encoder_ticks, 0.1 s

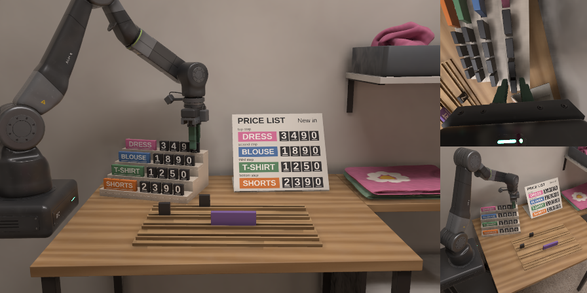R joints -33 39 84 0 56 -129, 523 218 943, 0 0 -100, 32 95 0, 24. Torso joints 465. Base. Camera 572 -1167 1225, 2 98 -20, 100 -3 -1
1678,2497,3008,2047,2686,580,24,465,0,0,2048

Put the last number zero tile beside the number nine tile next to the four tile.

1677,2494,3003,2047,2693,580,24,465,0,0,2048
